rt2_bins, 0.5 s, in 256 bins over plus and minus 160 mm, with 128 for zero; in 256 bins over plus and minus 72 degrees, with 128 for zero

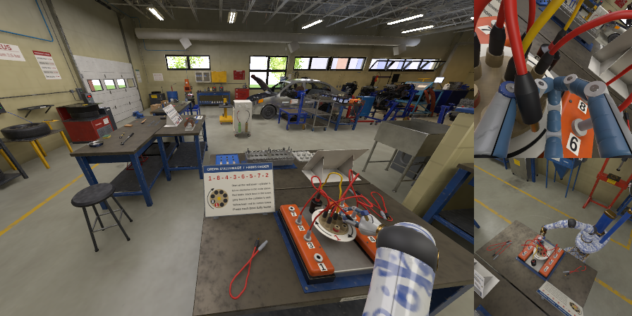R 697 -184 165, 76 59 -28, 62 -79 1, 0, tips 0 -6 143, 7 4 143, -5 5 142. Base. Camera 29 174 752, 86 22 -46, 25 -97 0

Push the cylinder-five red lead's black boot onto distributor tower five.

0 128 128 124 128 128 128 250 128 119 133 139 134 135 118 133 135 128 128 128
